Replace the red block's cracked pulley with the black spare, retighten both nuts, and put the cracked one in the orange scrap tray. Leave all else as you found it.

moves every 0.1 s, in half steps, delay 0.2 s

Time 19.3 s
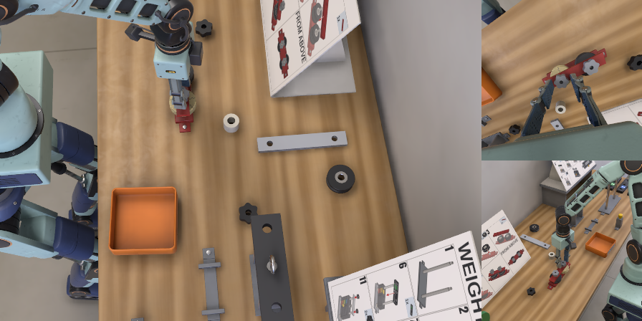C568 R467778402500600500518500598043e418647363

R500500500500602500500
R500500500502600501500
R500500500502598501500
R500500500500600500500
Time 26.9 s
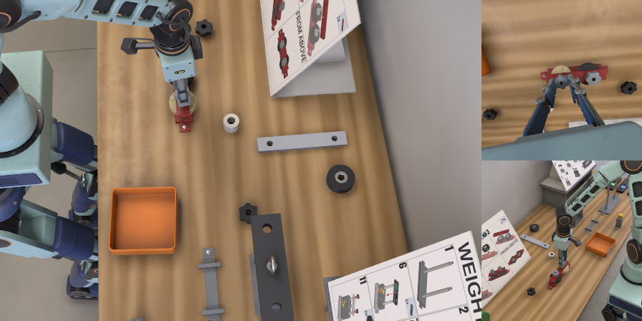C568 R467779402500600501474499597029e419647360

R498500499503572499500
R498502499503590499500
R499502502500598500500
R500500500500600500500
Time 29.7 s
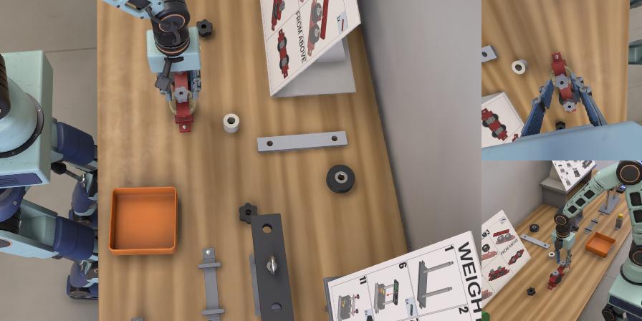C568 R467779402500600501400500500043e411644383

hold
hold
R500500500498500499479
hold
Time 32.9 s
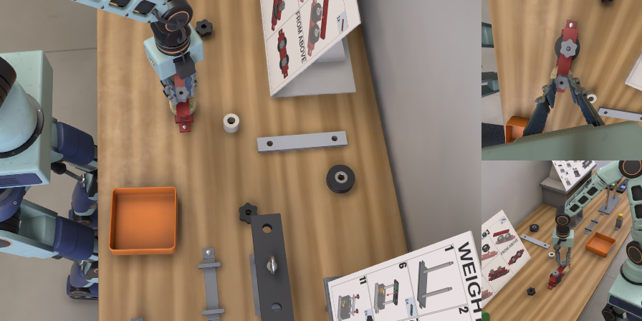C568 R467778401499600500580500561029e415645371

R501494503498396499500
R501494503498396499500
R502494501498402499500
R502494501498438499500
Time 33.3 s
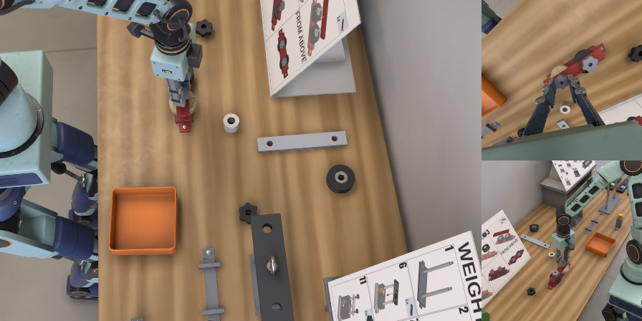C568 R467778401500600500511500599029e417646365

hold
hold
hold
R500500500500500500500
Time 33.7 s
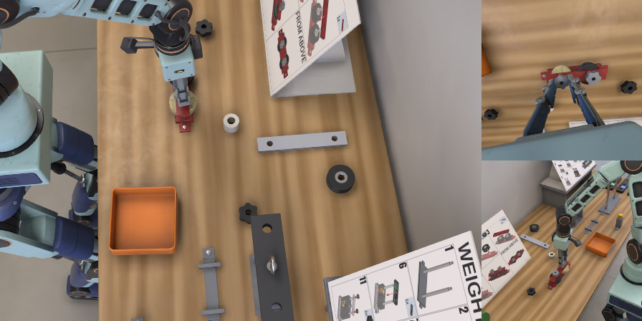C568 R467778402500600500474500597029e418647361

hold
hold
hold
R500500500500500500500
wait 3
R500496500500502500514
R502494501498508499500
R502494501498526499500
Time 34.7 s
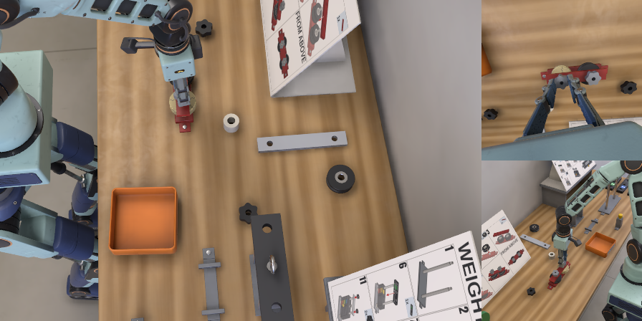C568 R467778402500600500474500596029e418647361

R500498500500548500500
R498500499503572499500
R498502499503592499500
R499502502500600500500
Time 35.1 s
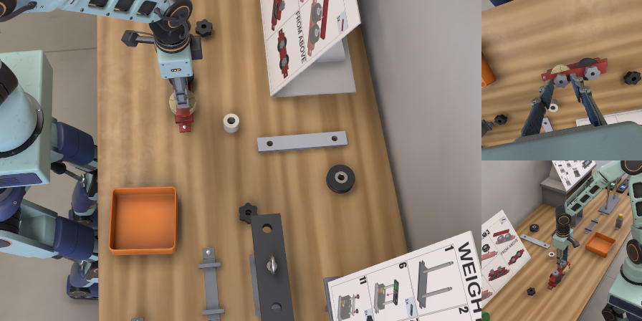C568 R468778402500600500493500600043e417646363

R500500500500600500500
R500500500500600500500
R500500500500602500500
R500500500501600498500
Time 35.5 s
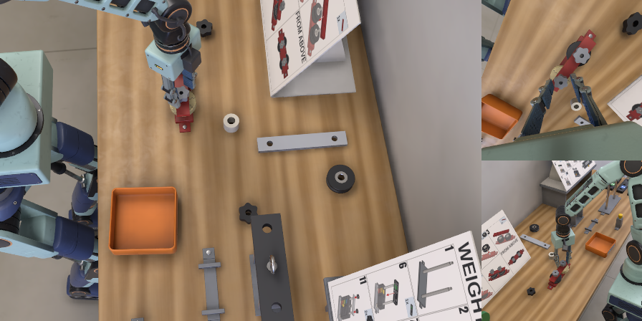C568 R467778402500600500561500579043e415645369

R500500500503600499500
R500500500502600501500
R500500500500598500500
R500500500500600500500
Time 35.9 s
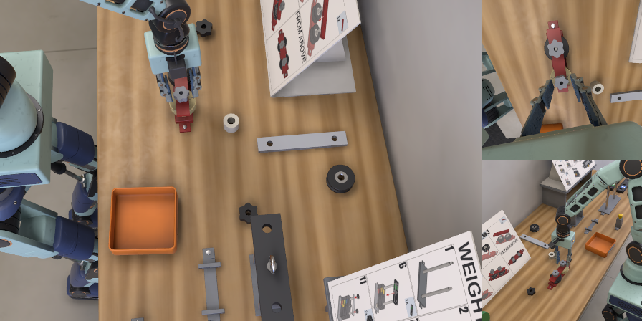C568 R467778402501600500599499513043e414644373

R500500500500602500500
R500502500500602500500
R499502502501598498500
R497500501501600498500
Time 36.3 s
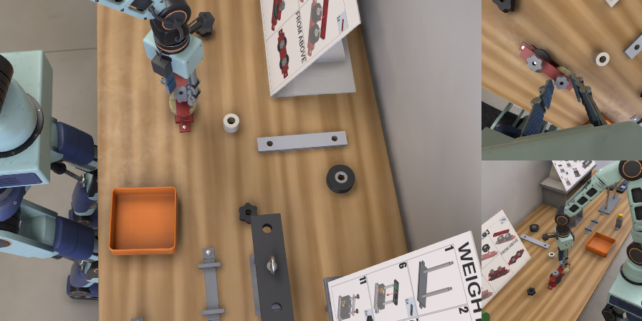C568 R468778402500600500580500440043e413644376

R498500499502602501500
R501500498502600501500
R502500501501598498500
R499500502501600498500
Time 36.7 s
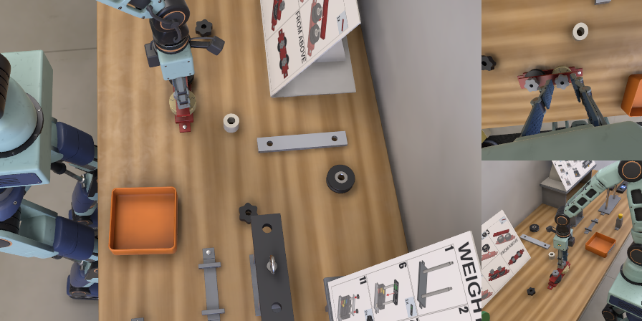C568 R467778402500600500515500401043e412644378

R500500500500600500500
R501500498500600500500
R500500500500600500500
R499500502501602498500
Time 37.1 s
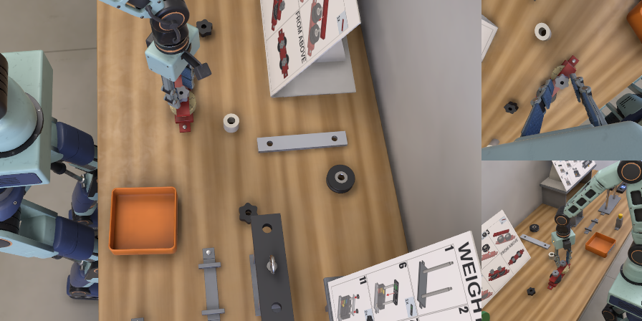C568 R467778402500600500443500418043e411644381

R500502500501600498500
R498502499503600499500
R500500500502594501500
R500500500500558500500
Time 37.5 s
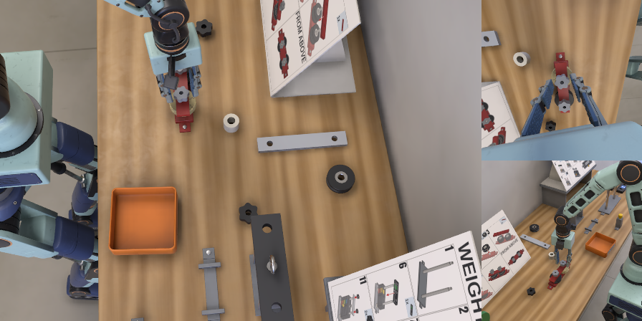C568 R467778402501600500402500481043e411644383

hold
R500500500
hold
R500500500500500500479
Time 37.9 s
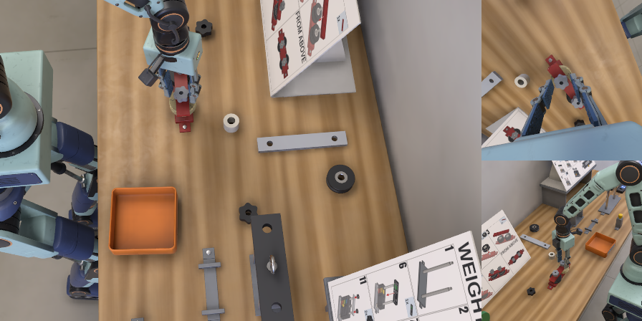C568 R467778402500600500404500526043e410644384

R500500500
hold
hold
hold
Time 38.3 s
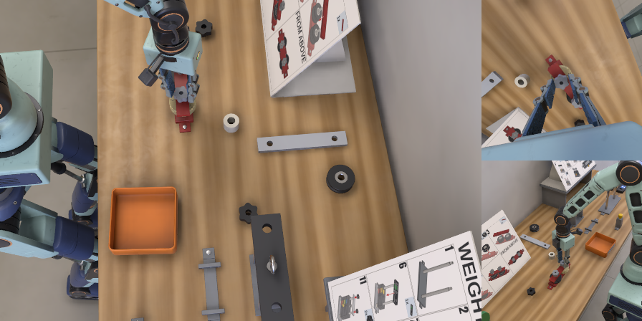C568 R467778402500600500404500526030e410644384

hold
R500500500500492500490
R500500500500454500500
R500498500500416500500
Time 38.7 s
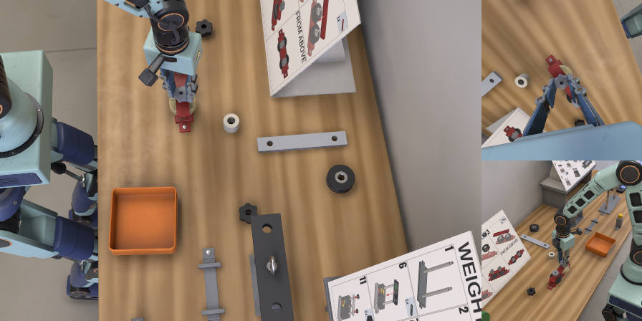C568 R467778402500600500403500525029e410644384

R500498500499398502500
R500498500497396501500
R502498501498394499500
R502498501499394502500
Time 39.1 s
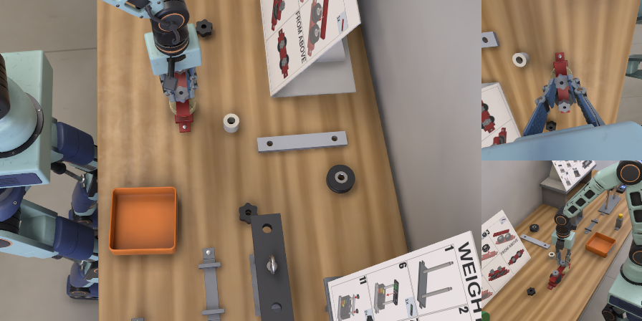C568 R467778402500600500407500464029e411644382

R503498499497394501500e505500484
R502498501498392499500
R502496501497396501500
R503496502497394501500
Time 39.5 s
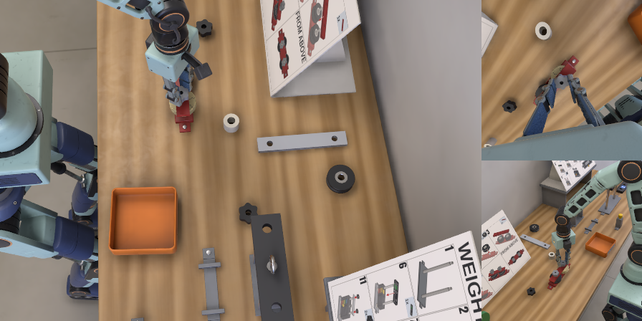C568 R467778402500600500462500408029e411644380

R503496502498394499500
R503496502498394499500
R503496502498394499500
R503496502498394499500
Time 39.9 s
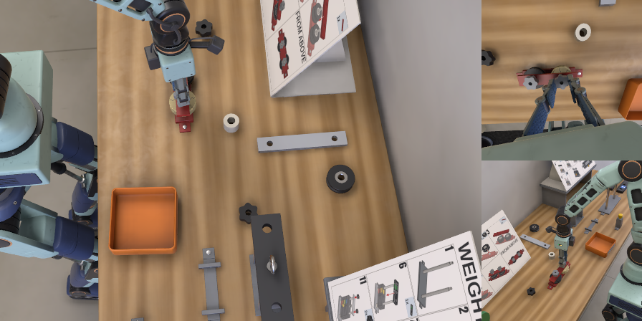C568 R467778401500600501540501408029e412644377

R503496502498394499500
R502496504498396499500
R502494504498396499500
R502494504498394499500
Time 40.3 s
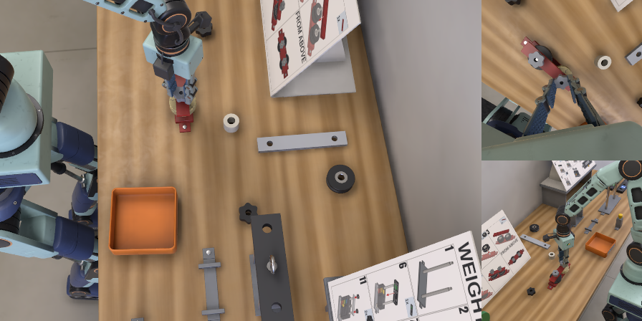C568 R467778401499600501594501466029e413644375

R502494504498394499500
R502494504498396499500e503500480
R501494503498394499500
R501494503498394499500
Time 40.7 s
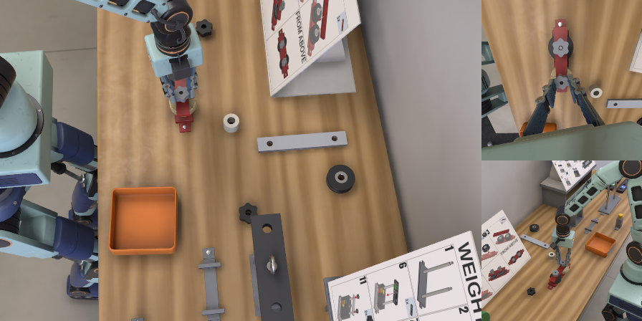C568 R467778401499600500590501544029e414644372

R501494503498396499500
R501494503500394500500
R501492503500394500500
R500498500500402500500
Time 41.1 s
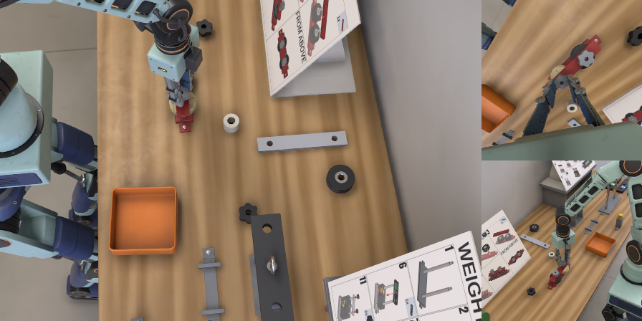C568 R467778401500600500531500595029e416645367

R500500500500440500500
R500500500500478500500
hold
hold
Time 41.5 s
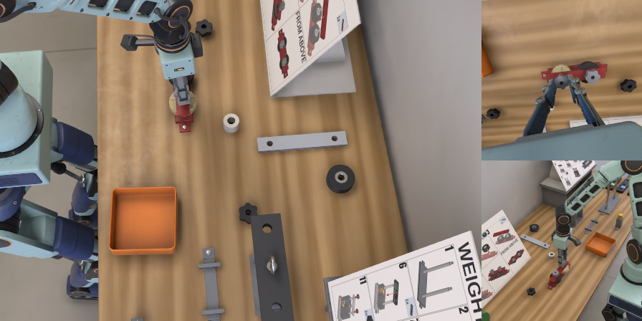C568 R467777402500600500474500597029e417646363

R500490500
R501480498500506500500
R506476487500528500500
R512478472500552500500
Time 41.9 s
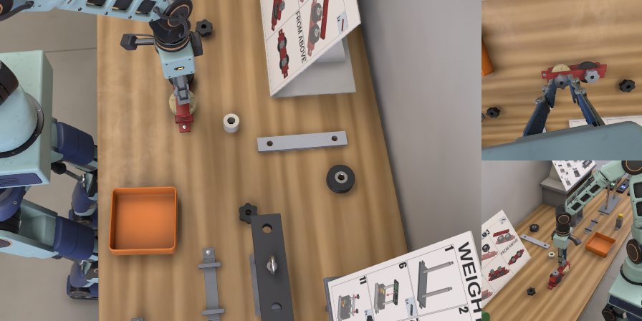C568 R468776402500600500475500597029e416646363

R524488454500572500500
R534496438500588500500
R536500431500596500500
R536502431501598498500
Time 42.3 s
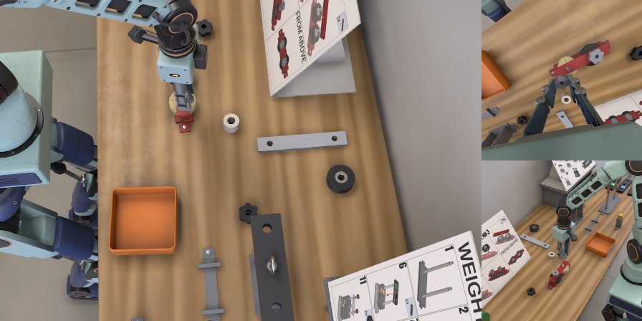C568 R471772394500600500519500598029e412644364

R531518439499598497500
R527536449498598499500
R517554468500594500500
R508562486500586500500
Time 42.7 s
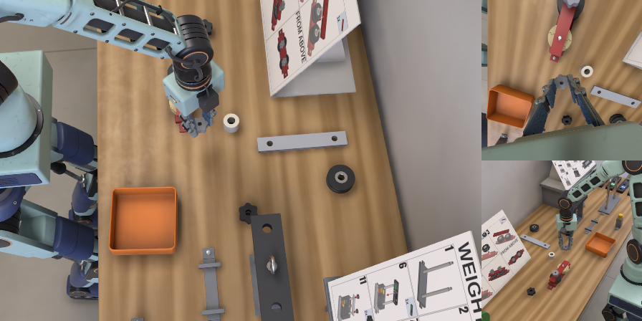C568 R479775380500600500582500558029e415645362

R500554496498564499500
R500538500499538497500
R499524502499520497500
R499514502
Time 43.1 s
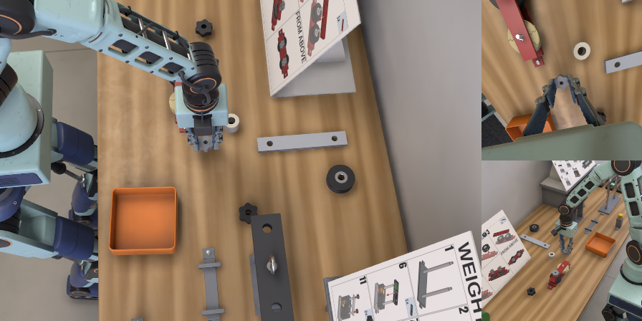C568 R481787376500600500600500505029e425650362

R500506500
R500502500
hold
hold
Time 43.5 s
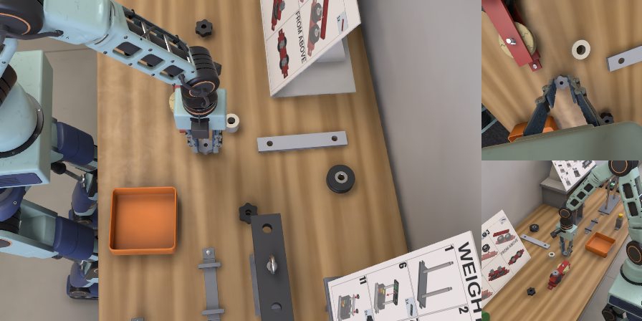C568 R481790376501600500600499500029e427651363

R500500500502500501514
hold
hold
hold
hold
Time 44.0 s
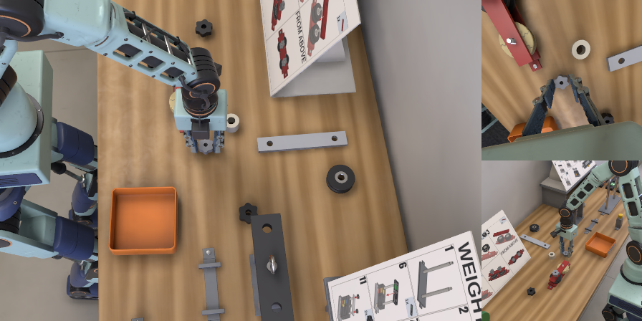C568 R481790376500600500600500500037e427651362

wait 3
R500480500500506500500
R500458500500520500500
R497442501500552500500
R497436505500584500500
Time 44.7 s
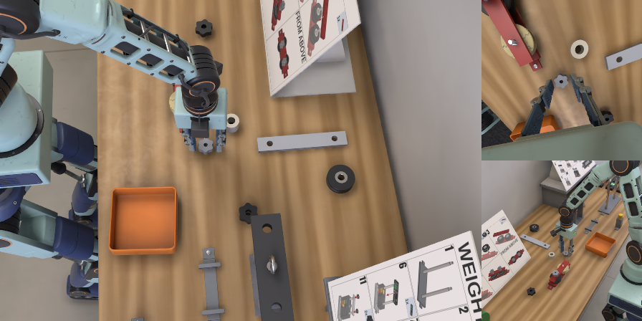C568 R481787376500600500600500496043e426650362

R492442521500598500500
R487452539500602500500
R481472554502602501500
R477490563502604501500
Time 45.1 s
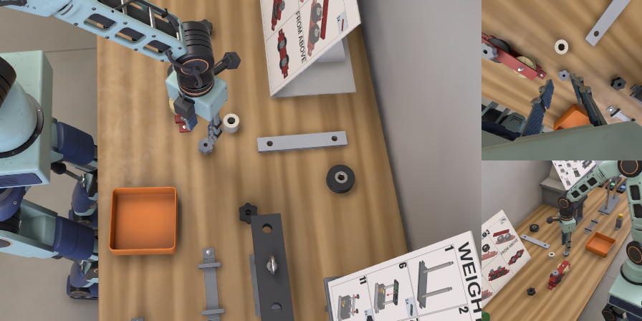C568 R479774380501600500578499437043e415645368

R476500570502606501500
R477502568500604500500
R477500568500604500500
R477500568503606499500
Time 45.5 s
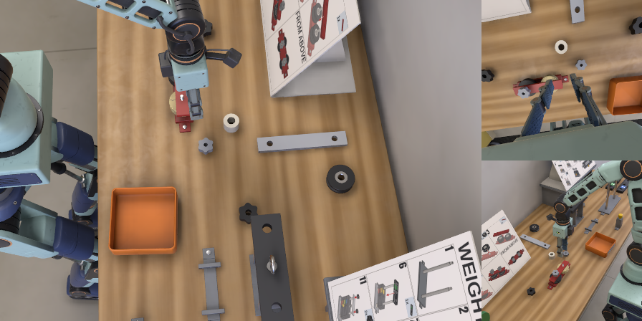C568 R474771394500600500510500401043e411643375

R477500568503604499500
R477500568503606499500
R478504566503604499500
R480510558503598499500
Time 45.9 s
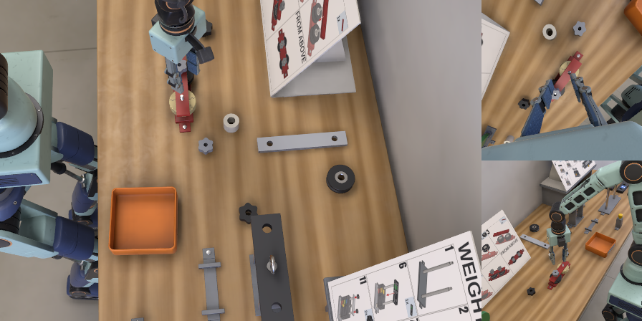C568 R469771409500600499435500424043e409643381

R486522538502580501500
R493534519502560501500
R499532506501532498500
R500524500
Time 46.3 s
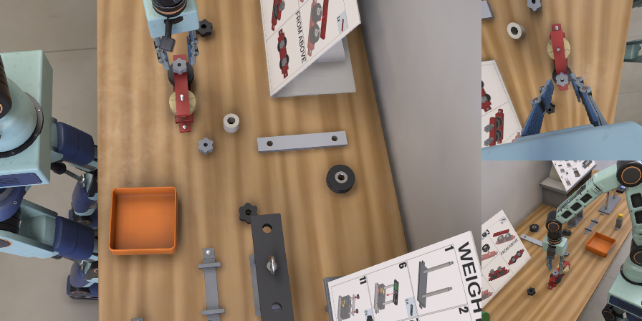C568 R465775419500600500402500480043e410644386

R500512500
R500504500502500501500
hold
R500500500500500500500
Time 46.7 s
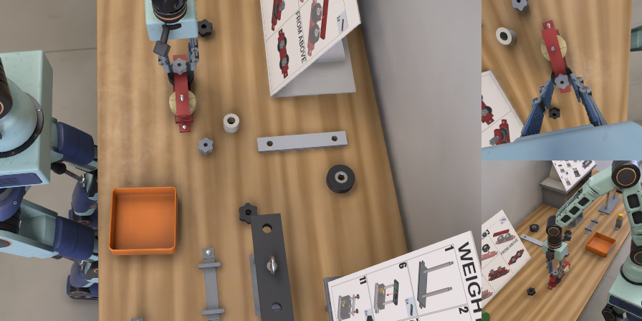C568 R465779420500600500401500489043e414645388

hold
hold
R500500500500500500460
R500500500500500500460
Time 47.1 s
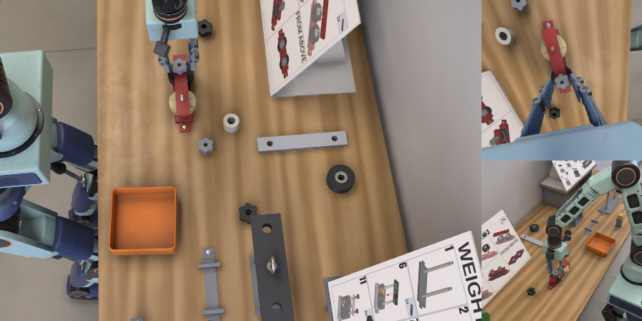C568 R465779420500600500401500489043e414645388

R500500500500500500460
R500500500
hold
hold
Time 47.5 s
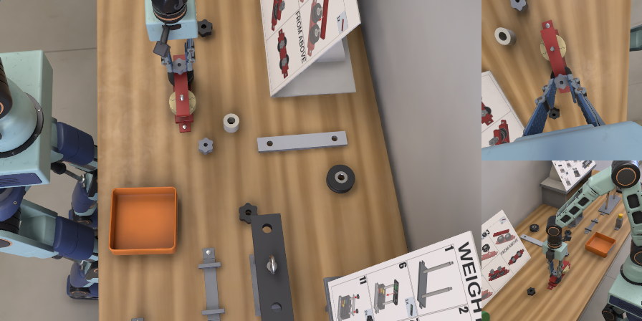C568 R465779420500600500401500489029e414645388

R500500500500492500500
R502500501500456500500e507500488
R503500499500418500500
R503498499500402500500
